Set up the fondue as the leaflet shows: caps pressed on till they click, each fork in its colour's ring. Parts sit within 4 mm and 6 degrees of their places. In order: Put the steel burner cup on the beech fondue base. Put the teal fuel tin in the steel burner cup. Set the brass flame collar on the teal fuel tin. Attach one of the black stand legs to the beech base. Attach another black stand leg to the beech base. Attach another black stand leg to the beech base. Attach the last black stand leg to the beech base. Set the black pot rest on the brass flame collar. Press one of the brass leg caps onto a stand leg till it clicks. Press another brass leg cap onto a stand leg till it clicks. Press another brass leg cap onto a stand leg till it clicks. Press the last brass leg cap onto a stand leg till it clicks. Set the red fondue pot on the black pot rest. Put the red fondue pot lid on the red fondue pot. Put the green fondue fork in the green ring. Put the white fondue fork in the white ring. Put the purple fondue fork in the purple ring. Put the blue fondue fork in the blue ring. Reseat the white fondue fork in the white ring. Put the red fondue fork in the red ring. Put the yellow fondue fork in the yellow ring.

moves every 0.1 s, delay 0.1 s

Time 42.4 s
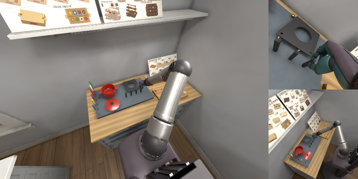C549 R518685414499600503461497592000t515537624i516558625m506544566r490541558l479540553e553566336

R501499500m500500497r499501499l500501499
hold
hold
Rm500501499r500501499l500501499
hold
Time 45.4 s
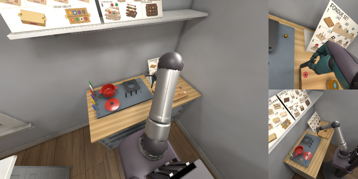C549 R550669422501600503514497599000t515537624i516558625m506545562r490538558l478542551e535555333

R553495511501526499500
R553496511501526499500
R553497511501526499500
R552497512501526499500
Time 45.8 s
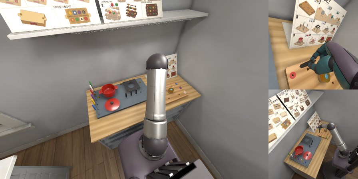C549 R567668426501600503542497591000t515537624i516558625m506545562r490538558l478542551e524561339

R552498512500526499500
R552498511500526499500
R552499511500525499500
R553500511501525499500
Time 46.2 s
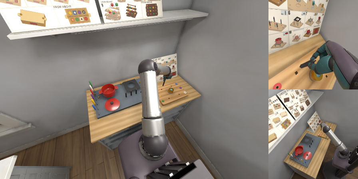C549 R584668430502600502566497575000t515537624i516558625m506545562r490538558l478542551e516574348

R553502511501526499500
R553505511501526499500
R551508511500525499500
R543514509500521499500
